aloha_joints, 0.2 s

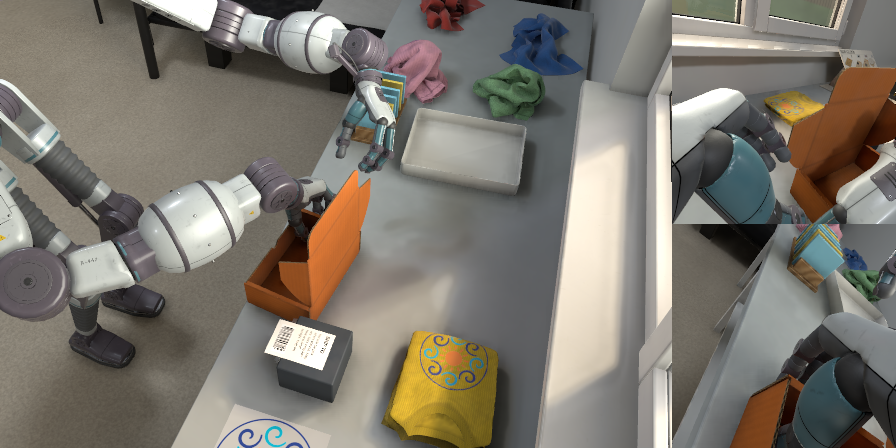R joints 76 32 -66 94 65 -54 -29, 722 19 761, 17 -3 -98, 20 98 1, 44, tips 21 26 153, 30 90 154, 5 91 154. L joints 61 34 -27 87 88 -63 3, 786 121 899, -23 -67 -71, -89 43 -12, 52, tips 21 -21 154, 30 -94 155, 6 -94 155. Torso joints 448. Base. Camera 1067 -850 1830, -21 63 -75, 95 32 0
[1.069, 0.588, -0.467, 1.515, 1.531, -1.091, 0.048, 0.44, 0.021, -0.021, 0.154, 0.030, -0.094, 0.155, 0.006, -0.094, 0.155, 1.325, 0.556, -1.155, 1.649, 1.131, -0.950, -0.514, 0.37, 0.021, 0.026, 0.153, 0.030, 0.090, 0.154, 0.005, 0.091, 0.154, 0.448, 0.000, 0.000, 0.000]

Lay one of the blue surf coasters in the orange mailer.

[1.108, 0.592, -0.495, 1.503, 1.531, -1.148, -0.049, 0.44, 0.021, -0.022, 0.154, 0.030, -0.094, 0.155, 0.006, -0.094, 0.155, 1.344, 0.564, -1.159, 1.672, 1.139, -0.963, -0.491, 0.37, 0.021, 0.025, 0.153, 0.030, 0.090, 0.154, 0.005, 0.091, 0.154, 0.448, 0.000, 0.000, 0.000]
